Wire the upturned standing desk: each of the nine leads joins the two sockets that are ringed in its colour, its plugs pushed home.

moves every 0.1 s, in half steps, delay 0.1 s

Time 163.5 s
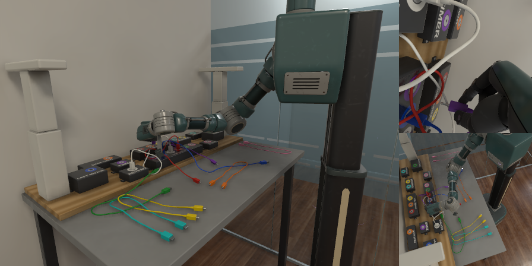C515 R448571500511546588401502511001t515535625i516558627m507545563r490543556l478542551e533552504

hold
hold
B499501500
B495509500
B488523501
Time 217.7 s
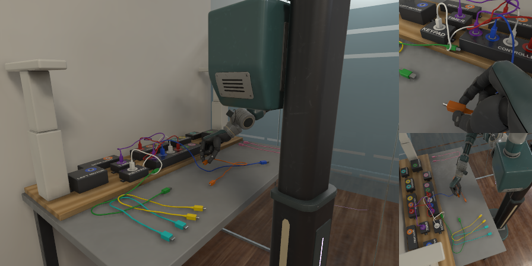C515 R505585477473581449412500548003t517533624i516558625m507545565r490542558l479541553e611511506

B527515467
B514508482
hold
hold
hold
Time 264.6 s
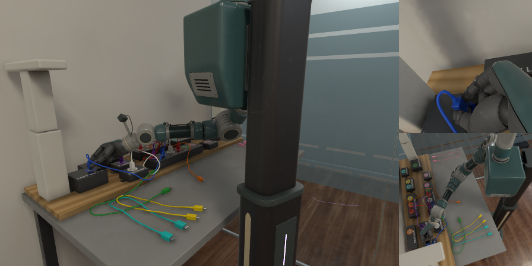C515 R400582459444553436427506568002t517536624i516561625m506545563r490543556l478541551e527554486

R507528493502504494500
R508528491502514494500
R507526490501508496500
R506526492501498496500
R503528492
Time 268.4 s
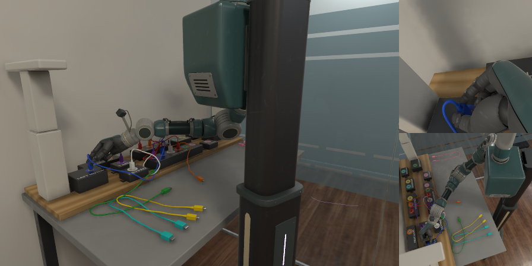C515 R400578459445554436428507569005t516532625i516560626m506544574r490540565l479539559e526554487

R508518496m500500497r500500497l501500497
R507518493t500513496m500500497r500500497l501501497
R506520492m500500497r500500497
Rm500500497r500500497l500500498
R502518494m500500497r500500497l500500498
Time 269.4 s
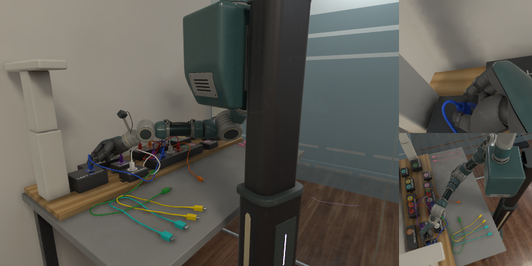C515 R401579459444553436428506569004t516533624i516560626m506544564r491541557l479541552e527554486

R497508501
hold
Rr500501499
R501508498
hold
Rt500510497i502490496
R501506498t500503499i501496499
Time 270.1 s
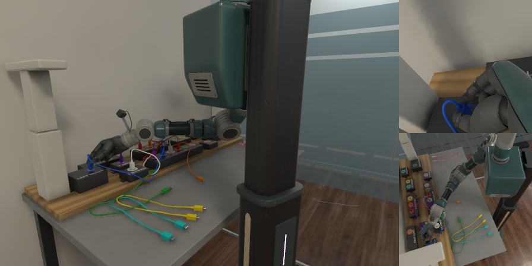C515 R400579459445554436427507568005t516532624i516559626m507545563r490542556l478542551e526554487

R501504498t500499500i500501500
R499502497t500499500i499501500
R498500499t500499500i499502500
R498496499t500498500i500502500
R497490501t500496500i500506500m500500502r500499502l500499501
R497488501t499496500m500501504l501498503
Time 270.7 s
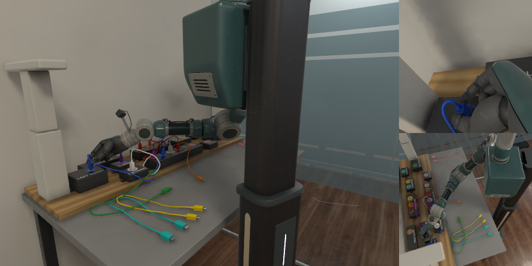C515 R400579459445554436428507569009t516529625i515562626m507545563r490542556l478542551e526554487

R497488501t499498500i499503500m500500505r500499506l500498505
Rt499500500m500498507r500499504
Rl500500502
Rt500501500m500499504r500500502l501500502
Rr500500502
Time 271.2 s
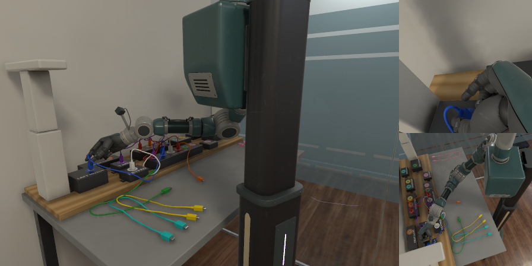C515 R399577460445554436428507569014t515526625i515567626m507543571r490541561l478539556e526553487

Rt500503500i500496500m500500503r500500504l501500503
R502502497t500506500i501494500
R505502493i501493500
Rt500505500i501493500
R502502497t500499500i501494500
R502508497t499501499i500498499
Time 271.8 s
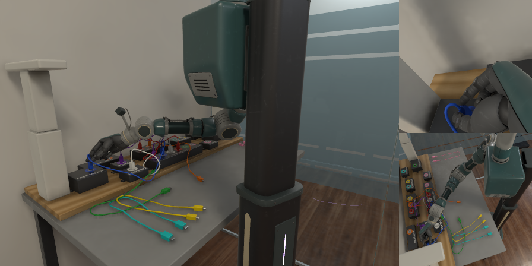C515 R400577459445554436428507569004t515532625i516560626m507543575r490541566l479539559e526553487

R503514495t500507498i501494498m500500499r500500499
R506520495t500512497i501491497m500500497r500500497l500500497
R509522494t500513497i502488496
R509526494t498513496i502486495m500500497r500500497
R508528496t498514495i502484494m500500497r500500497l501501498
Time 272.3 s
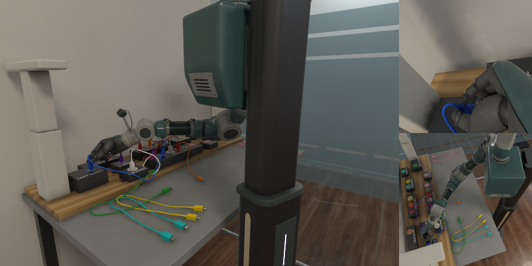C515 R401578458444553436427507569002t518534624i516558626m507543572r490541563l479539557e527554486

R508528496t498516494i502483493m500500497l501501498
R507528493t499517494m500500497r500500497l501501498
R505528493i502484494m500500497l500500498
R501526496m500500497r500501497l500500498
R501526498
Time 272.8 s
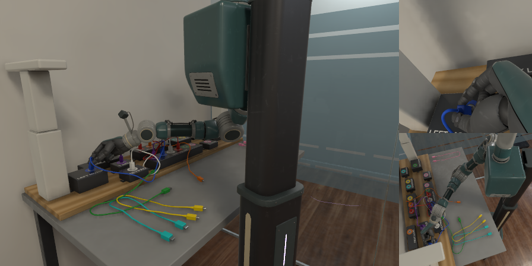C515 R402579458444553436427506569003t517532624i517556625m507543567r490541559l479540554e528555485

R503526499m500500497l500501498
R500522500r499501498e499496504
R499518502
R498514503m500501499r499501499l500501499
R496512502
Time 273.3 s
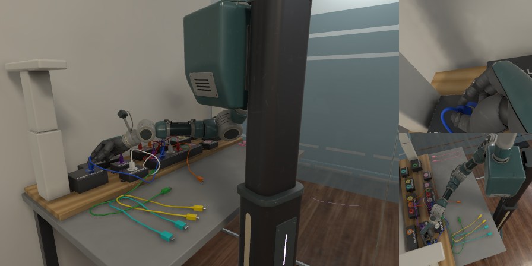C515 R401579458444553436427506568003t518532624i517555625m507544564r490542556l478541551e527554487

R497512501
hold
hold
hold
R502512497t496515495i502485494l500500501
R501508498t496506498i501495497m500500502r500500503l501498502
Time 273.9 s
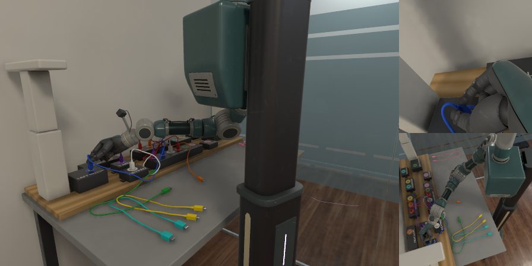C515 R400578459445553436427507568002t520534624i516557626m507545563r490542556l478542551e526553487

R501504498t495497500i499505499m499499508r501498508l501499504
R498502499t495493500i499509500m499499510l501498504
R496496502t495492500i499509500r500499503l500499503
R496492502t494493501i499505501m500500503r500500502
Rm500500501r500500502l500500502
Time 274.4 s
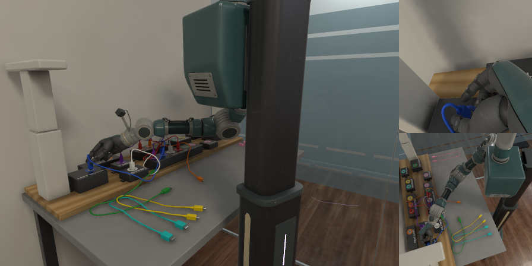C515 R400578459445554436428508569013t516527624i515567625m506543573r490540563l478540556e526553487

Rt500501500m500500501
Ri500499500r500500502l500500502
Rl500500502
R499498497503500499500
R499496497511496495500
R498494496521494488500
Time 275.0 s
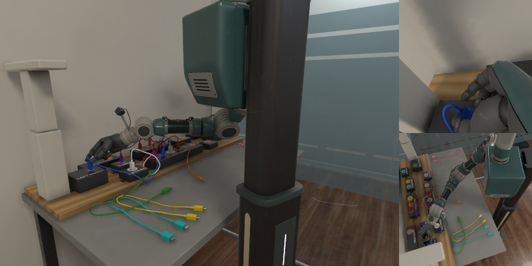C515 R400577459446555437428507569013t515527624i515567626m506543574r490540566l478540559e526553488

R496490495526492484500
R497490493526492484500
R497490493526492484500
R496492495526492484500e465466515
R496494495527492485500e463462515
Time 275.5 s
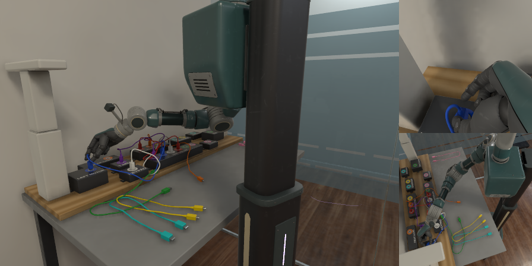C515 R399576459457573447424503565013t515527624i515567626m506543574r490540566l478540559e519547491

R498496496525494486500e464460516
R499496497517496490500
hold
hold
Rt500502500i500495499
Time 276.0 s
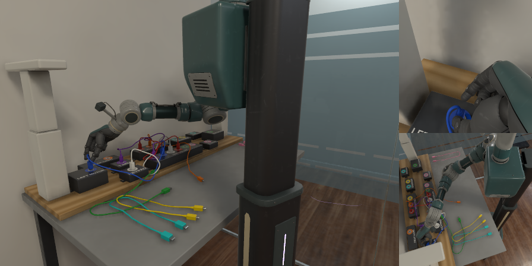C515 R399576459467585459421500562013t515527624i515567626m506543574r490540566l478540559e512540494

Rt500504500i500493499
Rt500504500
Rt500504500i500496500
Rt500504500i500496500
Rt500504500
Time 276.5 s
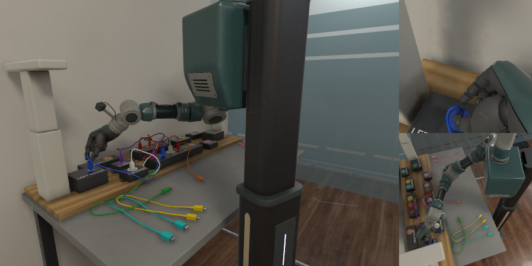C515 R399576459467585458421500562005t515531624i516560625m506543574r490540566l478540559e512540494

Rt500504500i500496500
Rt500504500i500496500
Rt500505500i500496500
Rt500499500i501495500
Rt500504499i500496499
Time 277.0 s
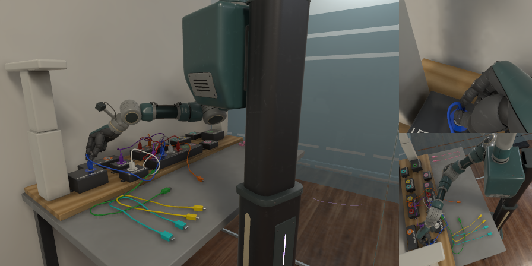C515 R399575459467585458421500562000t515536625i516555626m506543574r490540566l478540559e512540494

Rt501512496i502489496m500500498r500500498l501500499
Rt502519494i503484493m500500497r500500497l501500497
Rt502519493i503483492m500500497
Rm500500497r500500497l500500498
Rm500500497r500500497l500500498
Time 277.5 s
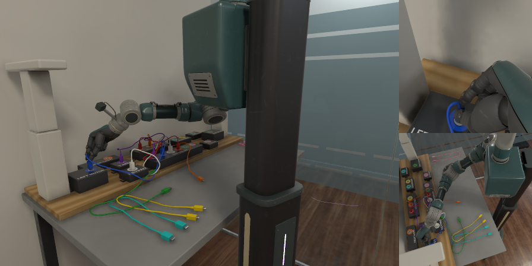C515 R399576459467585458421500562000t516537624i521552626m506544571r490540563l479540557e512540494

Rt500515495i497486494m500500497l500501498
Rt501509497i495493497m500500497r500500497l501501498
Rt502507498i497494498m500500497l500501498
Rt504509498i501491497m500500497r500500497l500500498
Rt505513496i502488495m500500497r499501498l500500498
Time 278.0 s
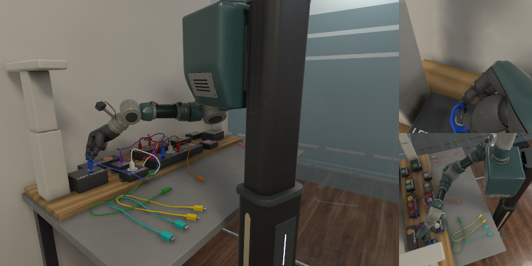C515 R399575459467585458421500561000t512538624i517552625m506544566r491540559l479541553e512539494

R502504501t505516495i502486494m500501498l500501498e500492507
R503506502t505517494i502484493m500501498r500501499e499488512
R503508502t505519493i503482492r500501499e499486512
R503510499r500501499e499490509
R503512499i500483492r500501499e499496504
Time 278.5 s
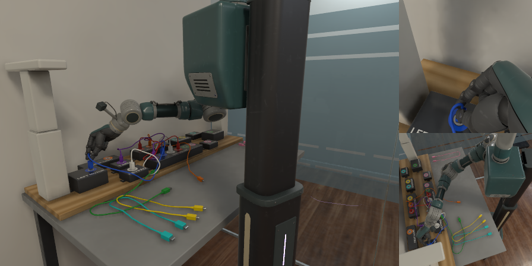C515 R400575459467585458421500561000t513538624i519552625m506545563r490542557l478542551e512537496

R504516498r500501499e503504499
R505522496e505508496
R507524497
R506524499
hold
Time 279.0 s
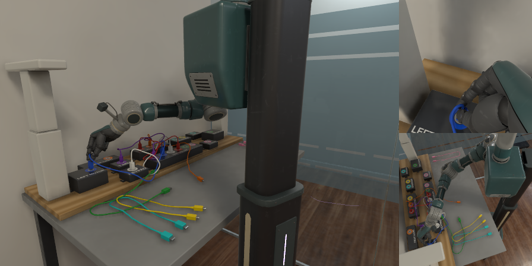C515 R400576459466584458421499561000t512538624i518552625m506545563r490543556l478542551e512537496

hold
R501524503
R499524504
R501524506
R500524507
